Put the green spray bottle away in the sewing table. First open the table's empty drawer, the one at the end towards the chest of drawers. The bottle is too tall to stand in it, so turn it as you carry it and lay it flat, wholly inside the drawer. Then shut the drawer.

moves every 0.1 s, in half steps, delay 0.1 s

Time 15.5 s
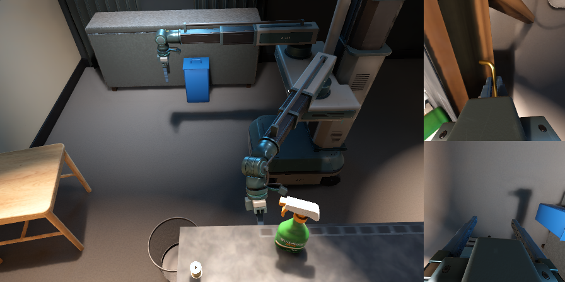C547 R432736595500600500500500600080e458673594 L537724340510581442500558582009e545673398

L500496502
L502496516
L502496534
L503496559
L503496575
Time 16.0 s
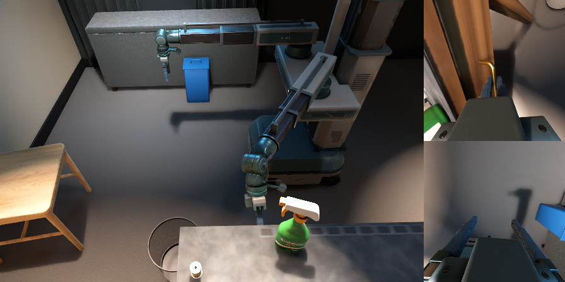C547 R432736595500600500500500600080e458673594 L537724344510581442499558582009e545673401

L502496590
L504496598
L504496602
L504496600
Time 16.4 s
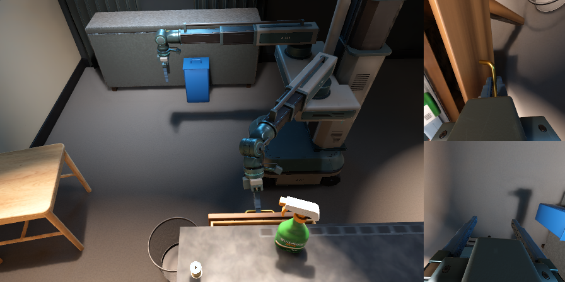C547 R432736595500600500500500600080e458673594 L537724363510581442499558581009e546673417

L504496600
L504496602
L504496602
L506496597
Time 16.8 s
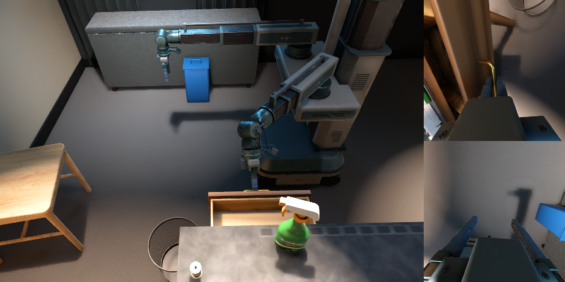C547 R432736595500600500500500600080e458673594 L537724384510581442499558581009e548673436

L506496589
L507496576
L507496558
L507496541500502498521
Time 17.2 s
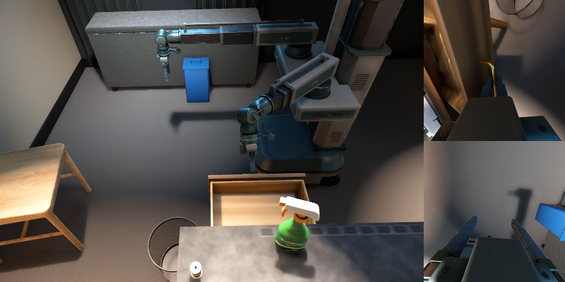C547 R432736595500600500500500600080e458673594 L537724401510581442499558582009e550673452

L507496523
L508496510
hold
hold
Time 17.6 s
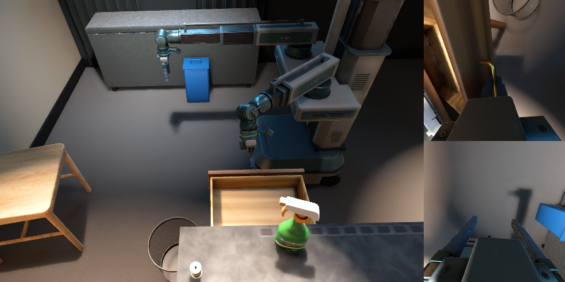C547 R432736595500600500500500600080e458673594 L537724405510581442500558582015e551673457

hold
L498496500
L499488506492500500500
L499478513485500499500
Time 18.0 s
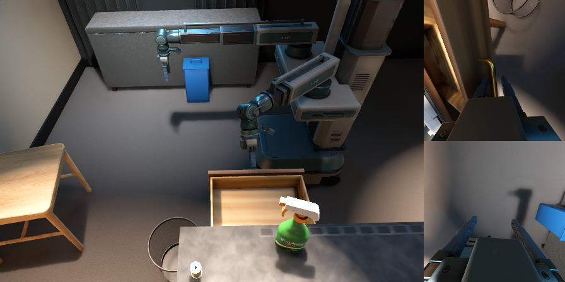C547 R432736595500600500500500600080e458673594 L538724405510581442500559581030e551673457

L498474519484498500500
L496476519485498499500
L499484513489498498500
hold
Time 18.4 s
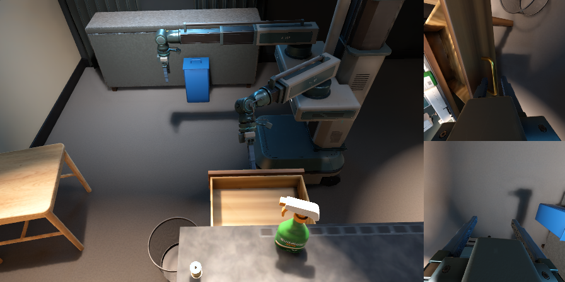C547 R432736595500600500500500600080e458673594 L537719409511574433500567574030e551673464

hold
hold
R502494500 L502494502
R502482500e500484500 L502482502e502484502
R502464500e500468500 L500466500e502468500
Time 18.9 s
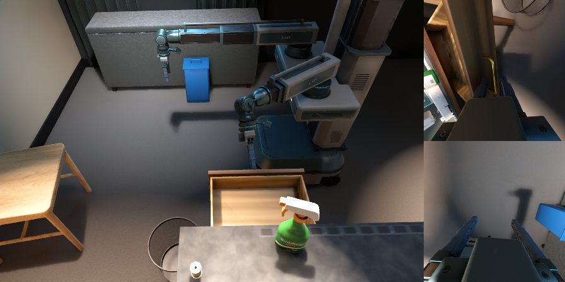C547 R432736595500600500500500600080e458673594 L537718409512573432500568573030e551673465

R500448502e500458500 L500450500e500458502
R500440502e500454500 L502440502e501454506
R502440502e500456500 L502442502e501456506
R502438500e500456500 L502444500e500456502
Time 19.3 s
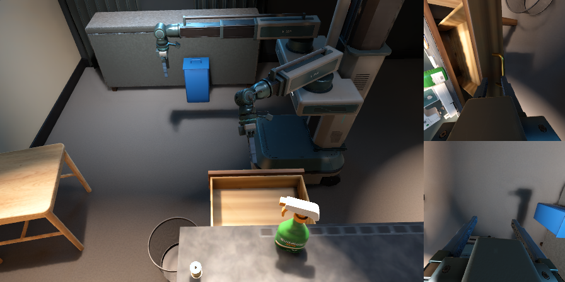C547 R432726595500600500500500600080e458665594 L537709409512572431500569572030e551665466

R500440500e500456500 L502448500e500456500
R500442500e500456500 L500448500e502456500
R502448500e500456500 L500456500e502456498
R502464500e502468500 L502470502e501468496
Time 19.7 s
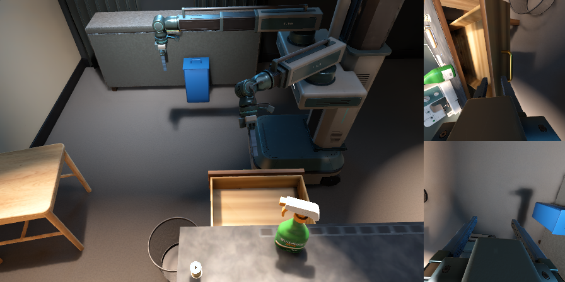C547 R432716595500600500500500600080e458655594 L537699409512572432500569573030e551655466

L502488502
hold
hold
hold
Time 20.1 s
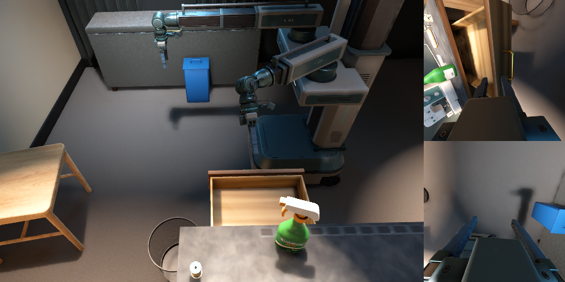C547 R432713595500600500500500600080e458650594 L537696409512573433500568573030e551650466

L506492490497506497500
L512486479496512491500
L519482465492518483500
L523476456489522478510
L522472452486524476500
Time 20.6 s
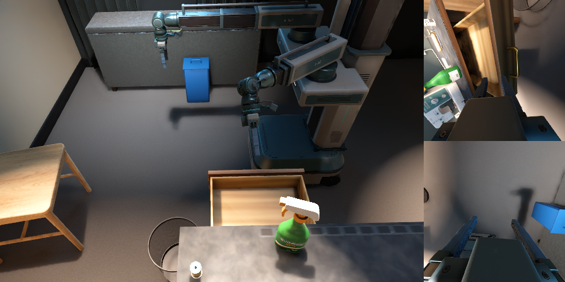C547 R432713595500600500500500600080e458651594 L539695405511570429511570571030e553651464

L522470450486526476500
L522470450486526476500
L524470452486524474500
L522470452486524474500
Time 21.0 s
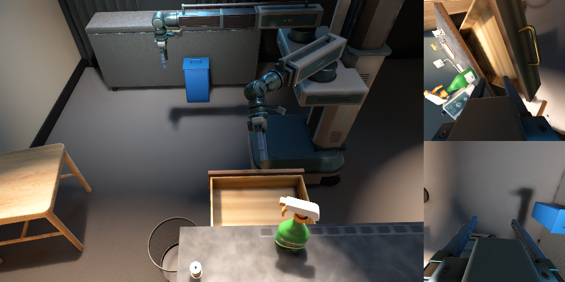C547 R432713595500600500500500600080e458651594 L543689394509561421536571560040e557651459

L520470452486526474500
L520468452486524474500
L520468452486524474500
L518468455486524474500
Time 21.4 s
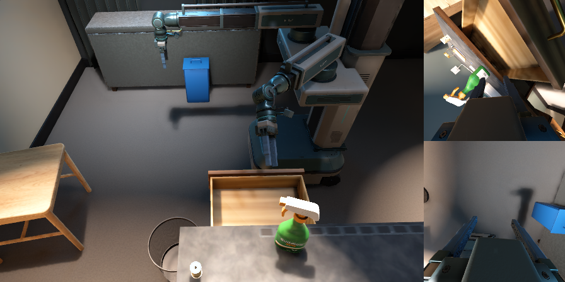C547 R432713595500600500500500600080e458651594 L548683383505552415560567544040e563651455

L518468455486524474500
L518470455486524474500
L518470455486524474500
L517468457484522475500
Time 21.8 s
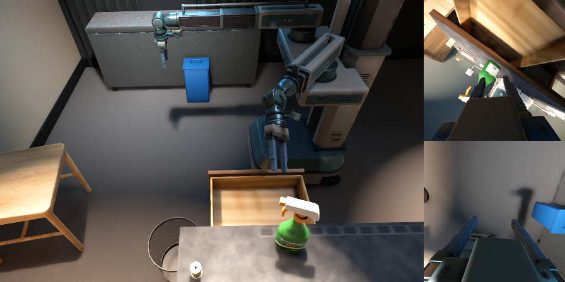C547 R432713595500600500500500600080e458651594 L551678373498543410578557525040e569651449

L515468458484522473500
L515470458484522473500
L515470458484522473500
L514468460482522475500
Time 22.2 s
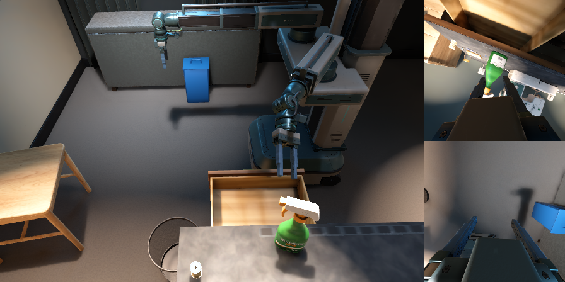C547 R432713595500600500500500600080e458651594 L554672363490534406591541505040e574651443

L511468459482520473500
L511470457482518473500
L508470453482518473500
L505470448480518474500
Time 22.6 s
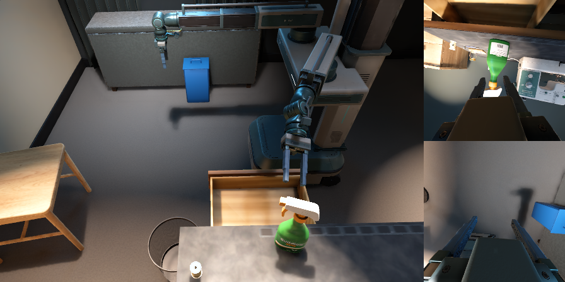C547 R432713595500600500500500600080e458651594 L557666354481525405597522487040e580651436

L501472442482516475500
L498480445486510483500
L494488456492506490500
L497492476
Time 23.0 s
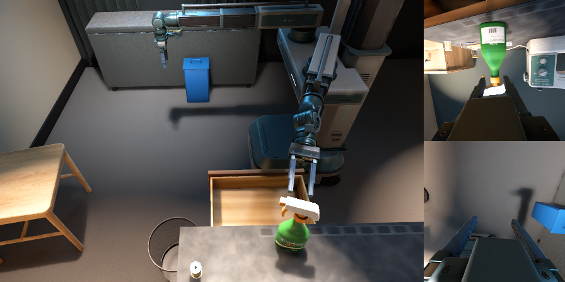C547 R432713595500600500500500600080e458651594 L557661342474517405597503474040e582651425

hold
hold
hold
L496500484502498500500
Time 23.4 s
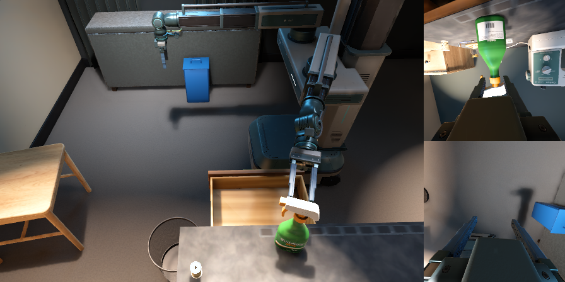C547 R432713595500600500500500600080e458651594 L556661339473516405596500473040e582651422

L493504467
L490506455504498499500
L489506451504496499500
L490506455504498499500
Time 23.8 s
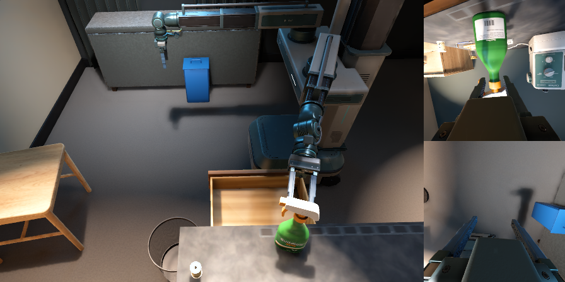C547 R432713595500600500500500600080e458651594 L554662331475518405597500475040e579651416

L492506463504500499500
L493504469504500499500
L494504473
L498500484
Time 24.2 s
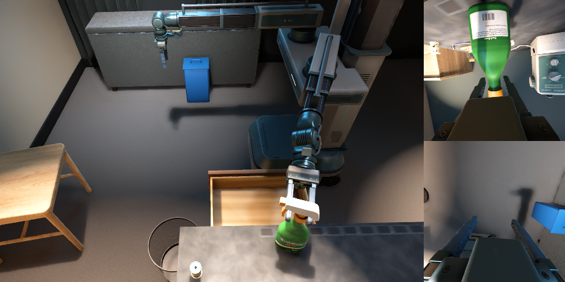C547 R432713595500600500500500600080e458651594 L552664323476521405597500475040e576651407

L501498496500500500500
hold
L502496502500500500460
hold
hold
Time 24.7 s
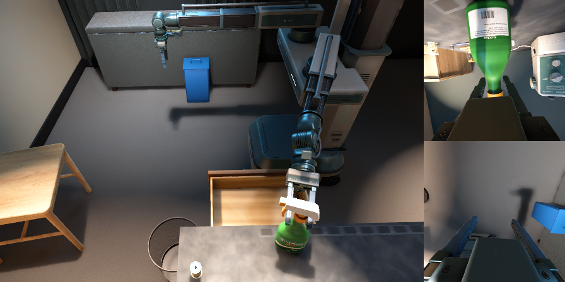C547 R432713595500600500500500600080e458651594 L552664321476521405597500475040e575651404

hold
hold
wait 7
R502492502 L502492502
R502480502e500482500 L502478502e500482500
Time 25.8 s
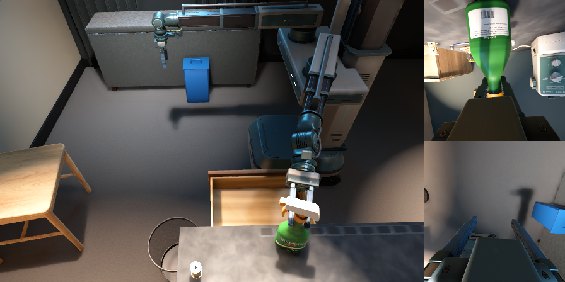C547 R432713595500600500500500600080e458651594 L552664321476521405597500475028e576651404

R502462502e500466500 L502460502e500466500
R500450502e500456500 L502446502e500456500
R500448502e500454500 L502442502e500454502
R502454502e500458500 L503450503e500458502
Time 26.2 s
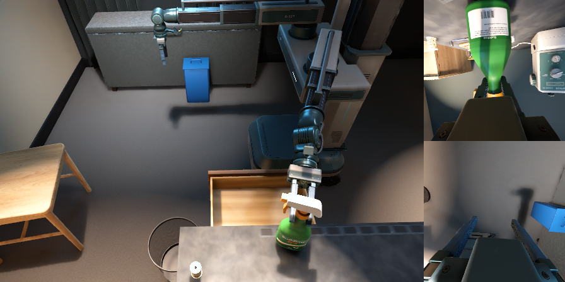C547 R432707595500600500500500600080e458644594 L552658321476522405597500475028e576644404

R502468502e502472500 L503466503e500472500
hold
hold
hold
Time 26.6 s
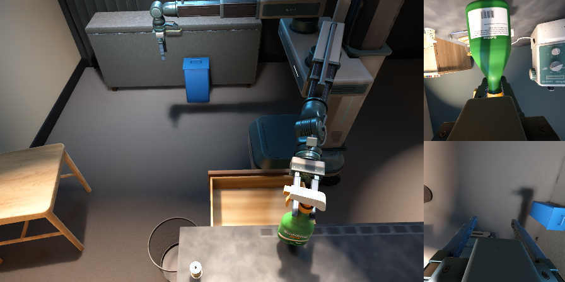C547 R432701595500600500500500600080e458638594 L552652321476522405597500475028e576638404

hold
L504496516501498506500
L505498530505496513500
L506500546507494521500
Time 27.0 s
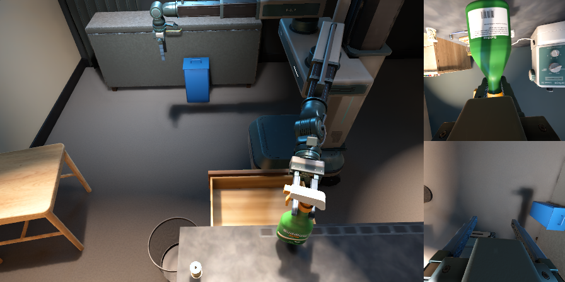C547 R432701595500600500500500600080e458638594 L552652323476522405597503476028e576638405

L506504556510494526500
L508508564513492530500
L509512568515490531500
L508516564517488531500
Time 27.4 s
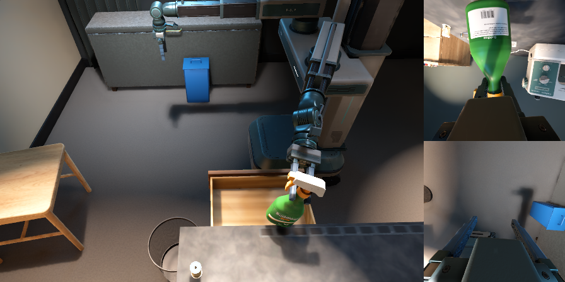C547 R432701595500600500500500600080e458638594 L553655335477526406595524483028e577638415

L507520558519486529500
L505526550520486526500
L507532541524484523500
L505538532526482523500
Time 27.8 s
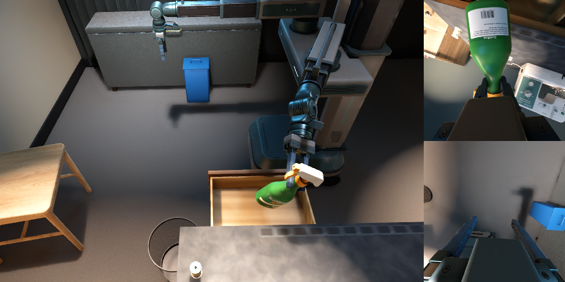C547 R432701595500600500500500600080e458638594 L554660346480535409589545498028e577638426

L504540526525482521500
L503540522527482521500
L502540520527482519500
L502542518529482518500
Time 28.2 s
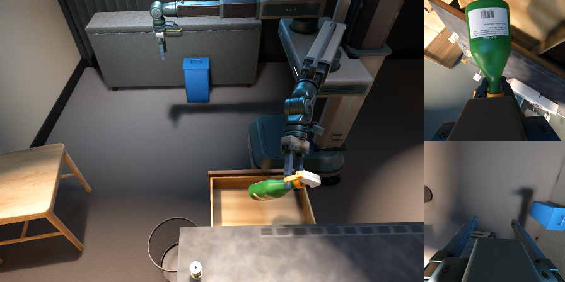C547 R432701595500600500500500600080e458638594 L554670351486550415580556519028e575638428

L502542518529480518500
L500540516528480516500
L500538516528480516500
L500538516528480516500
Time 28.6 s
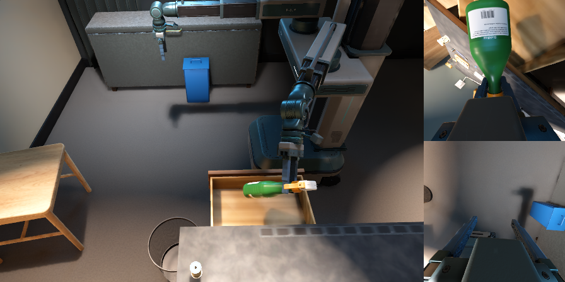C547 R432701595500600500500500600080e458638594 L554679355491565425569558542028e572638425

L498536519528480516500
L498534519528480516500
L498532519528480516500
L496530517528480516500
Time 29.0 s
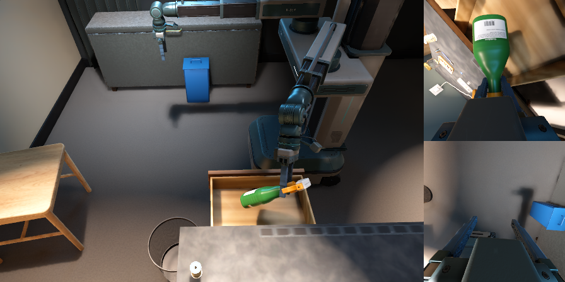C547 R432701595500600500500500600080e458638594 L554688358493579439555554564028e570638420

L494526520529480518500
L494524520528480516500
L494520520530480514500
L494518520530480514500
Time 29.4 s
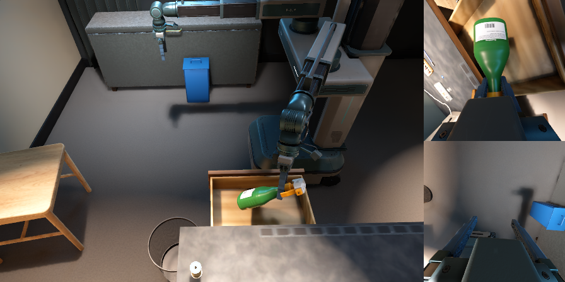C547 R432701595500600500500500600080e458638594 L552694362492590456539543581028e568638413

L494514520528480514500
L492510520528480514500
L490508521530480516500
L490504521530480516500
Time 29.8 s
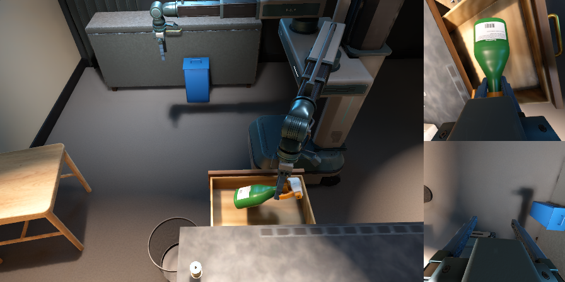C547 R432701595500600500500500600080e458638594 L550698366488596475522527594028e568638406

L492500518530480514500
L492496518527482512500
L491494516523484511500
L495492513518486508500
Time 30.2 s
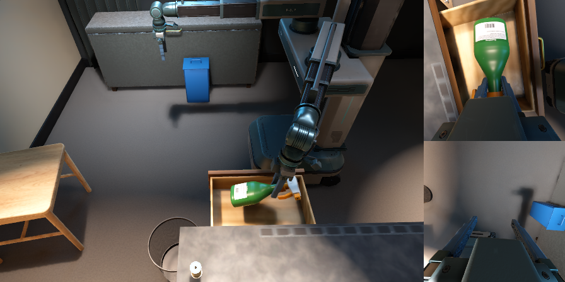C547 R432701595500600500500500600080e458638594 L547700369481598494506508599028e569638398

L498492509512490506500
L499492506507496505500
hold
hold
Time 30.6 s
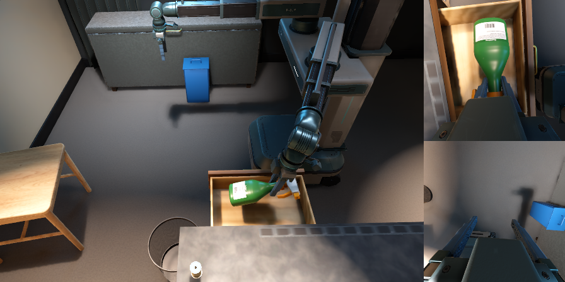C547 R432701595500600500500500600080e458638594 L547700371479598501500499600028e569638395

R503498503 L502494502498500502500
R503506503e500508502 L500500502e502508502
R502518502e500522500 L500514502e502522500
R500534502e500534500 L500530502e500534498
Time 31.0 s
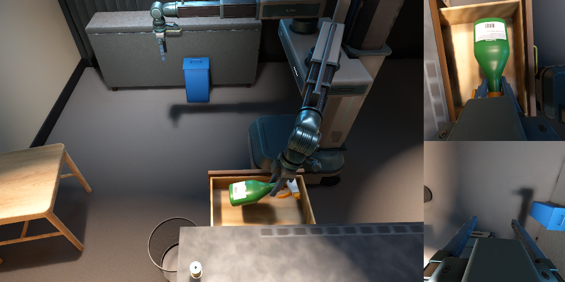C547 R432702595500600500500500600080e458638594 L547701371478598500500500600028e569638395

R500548502e500542500 L502544502e500542498
R502554502e500546500 L502550502e498546498
R502554502e502544500 L502550502e498544498
R502554502e500544500 L500548502e500544498
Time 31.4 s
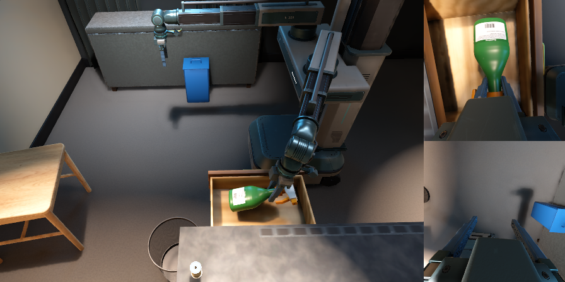C547 R432711595500600500500500600080e458647594 L547710371480598500500500600028e569647395

R500554502e500544500 L500548502e502544498
R500554502e500544500 L502550502e502544498
R502554502e500544500 L502548502e502544498
R502554502e502544500 L502550502e498544498
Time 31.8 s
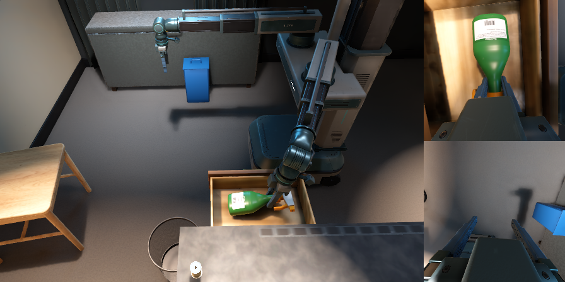C547 R432721595500600500500500600080e458657594 L547720371479598500500500600028e569657395

R502548500e500544500 L500546500e498544498
R500536500e500540500 L502534500e500540498
R500518502e500520500 L502516502500500500500e500520500
hold
